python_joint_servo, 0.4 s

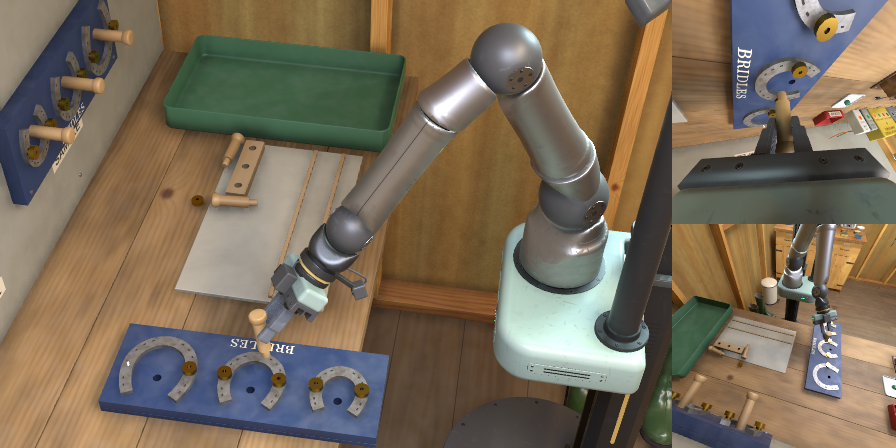R joints -41 23 -13 126 144 17 -132, 512 300 124, 56 44 -70, -45 87 19, 20. Torso joints 522. Base. Camera 193 1322 1373, 14 -71 -69, -98 -19 0
arm.servo_j([-0.724, 0.406, -0.229, 2.195, 2.507, 0.299, -2.301])
arm.gripper.move(0.020)
torso.move(0.522)
base.move(0.000, 0.000, 0.000)

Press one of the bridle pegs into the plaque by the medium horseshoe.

arm.servo_j([-1.072, 0.563, -0.538, 2.113, 2.582, 0.377, -2.405])
arm.gripper.move(0.001)
